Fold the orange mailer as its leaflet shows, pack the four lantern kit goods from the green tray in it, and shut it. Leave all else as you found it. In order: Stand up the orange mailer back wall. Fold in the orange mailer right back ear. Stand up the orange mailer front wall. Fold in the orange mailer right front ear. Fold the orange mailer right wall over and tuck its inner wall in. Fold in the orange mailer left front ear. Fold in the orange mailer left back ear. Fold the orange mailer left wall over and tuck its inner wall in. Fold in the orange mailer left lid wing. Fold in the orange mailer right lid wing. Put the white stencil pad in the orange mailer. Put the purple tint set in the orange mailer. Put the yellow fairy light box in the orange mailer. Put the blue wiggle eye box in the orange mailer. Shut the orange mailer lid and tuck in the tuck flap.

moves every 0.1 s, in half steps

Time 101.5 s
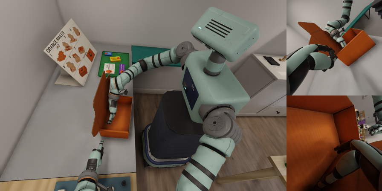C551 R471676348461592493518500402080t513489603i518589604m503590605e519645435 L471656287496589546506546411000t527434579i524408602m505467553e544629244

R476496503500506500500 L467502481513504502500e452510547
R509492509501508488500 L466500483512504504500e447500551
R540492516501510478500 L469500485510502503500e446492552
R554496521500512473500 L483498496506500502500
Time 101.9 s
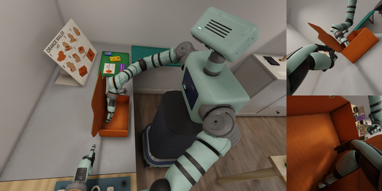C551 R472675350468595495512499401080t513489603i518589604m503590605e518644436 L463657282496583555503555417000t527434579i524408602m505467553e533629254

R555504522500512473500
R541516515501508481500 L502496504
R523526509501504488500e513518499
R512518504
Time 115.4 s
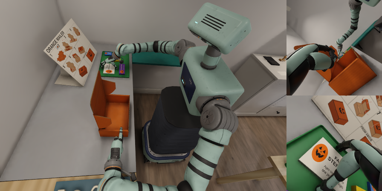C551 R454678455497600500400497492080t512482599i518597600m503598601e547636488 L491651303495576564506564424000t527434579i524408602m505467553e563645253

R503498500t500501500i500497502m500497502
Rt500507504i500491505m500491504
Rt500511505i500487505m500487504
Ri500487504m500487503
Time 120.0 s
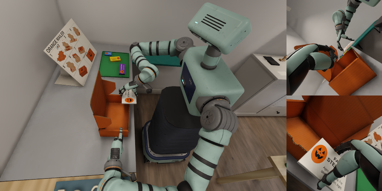C551 R498653369498600501400498493080t512490603i518583605m503584605e505621442 L491651303495576564506564424000t527434579i524408602m505467553e563645253

R460498418t502518504i499486501m500495500
R446498425
R441506431
R454530450496498502500
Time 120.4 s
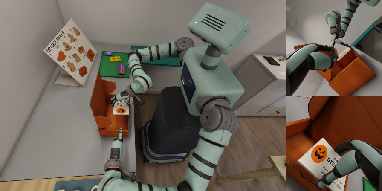C551 R487654351498600501400498493080t513489603i518582605m503583605e504624426 L491651303495576564506564424000t527434579i524408602m505467553e563645253

R473558473e523552482
R486580492
R494590501
R499572504t499519504
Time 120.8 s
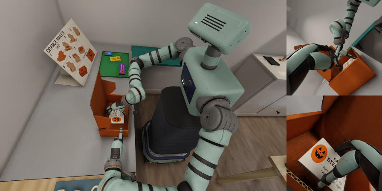C551 R483671347497600500400497493080t513489603i518582605m503583605e509634423 L491651303495576564506564424000t527434579i524408602m505467553e563645253

R501548506t499514503i500490501m500497500
R500524503t500505501i500497500m500499500
R500506503t501500500i500501500m500501500
Rt501499499i500501500m500501500
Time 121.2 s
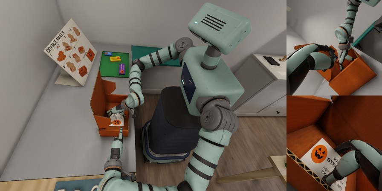C551 R483678347497600500400497492080t512488603i518584605m503584605e511637424 L491651303495576564506565424000t527434579i524408602m505467553e563645253

Rt501498499i500502500m500502500
Rt500498499i500502500m500502500
Rt500495497i500506499m500508499
Rt500493496i500509497m500512497
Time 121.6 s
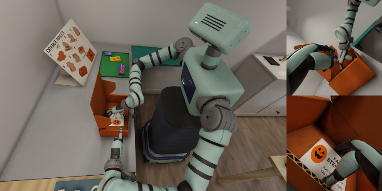C551 R483678347497600500400497492080t513486601i518588604m503587605e511638424 L491651303495576564506565424000t527434579i524408602m505467553e563645253

Rt500495497m500509497
Rt500499500i500503498m500503498
Rt500503502
hold
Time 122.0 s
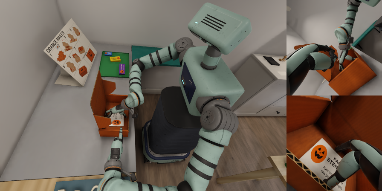C551 R483678347497600500400497492080t513482600i518591603m503595602e511638424 L491651303495576564506565424000t527434579i524408602m505467553e563645253

Ri500503498
Ri500503498
Ri500503498
Ri500503498
Ri500503498
Ri500503498
R502496504i500503498
hold
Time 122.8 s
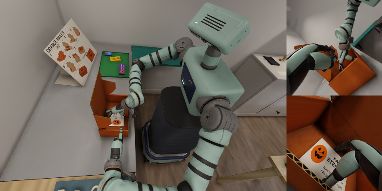C551 R483678347497600500400497492080t513484601i517591604m503595602e511638424 L491651303495576564506565424000t527434579i524408602m505467553e563645253

hold
hold
R504452501t500506503i500493502m500495503
R506408502t500512504i500488502m500489503e480468493
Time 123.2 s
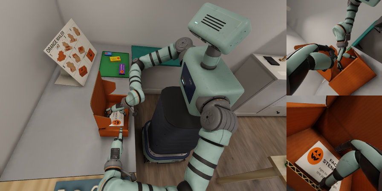C551 R483671347497600499400497492080t513487602i517586605m503593604e510637424 L491651303495576564506565424000t527434579i524408602m505467553e563645253

R511400508t500513503i500494501m500488502e479462495
R520410520t500511501m500489501e483466503
R539440542t500505500i500499499
R557472565i501500500m500499500
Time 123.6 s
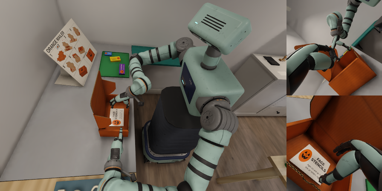C551 R489656354496600499400496492068t513499604i517580605m503580605e507630427 L491651302495576564506565424000t527434579i524408602m505467553e563645253

R559488579t500506501i500496500m500498500
R552496586502502497500t500501500i500498500e492462573
R533498592505502493500t500505500
R512498600506502492500t500499500
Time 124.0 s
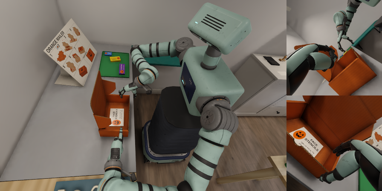C551 R498655373498600500400498493063t513503605i518578605m503579605e506625444 L491651303495576564506565424000t527434579i524408602m505467553e563645253

R497500604506502492500
R489502605506502492500e546504604
R485504607t500499500e562510603
R482506605502500497500e574516599
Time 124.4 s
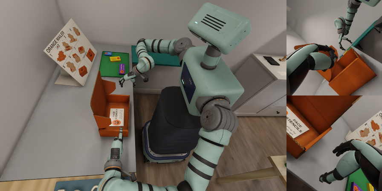C551 R495656396503600502400503494065t513501605i518578605m503579605e517625467 L491651303495576564506565424000t527434579i524408602m505467553e563645253

R479510605e583512594
R477512604502500501500e587496589
R477512601500498503500
R477512601
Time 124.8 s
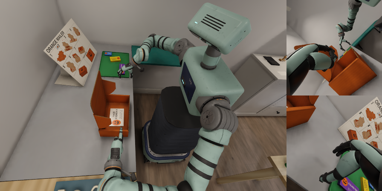C551 R490659419503600502400503493065t513501605i517578605m503579605e536624487 L491651303495576564506565424000t527434579i524408602m505467553e563645253

R477512601499498502500
R477510601498498503500
R477510601498498503500
R477512601
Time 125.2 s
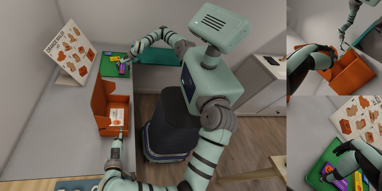C551 R484662442501600501400502491065t513501605i517578605m503579605e554613499 L491651303495576564506565424000t527434579i524408602m505467553e563645253

R477512601498498503500
R478510593
R488504558e517484504
hold
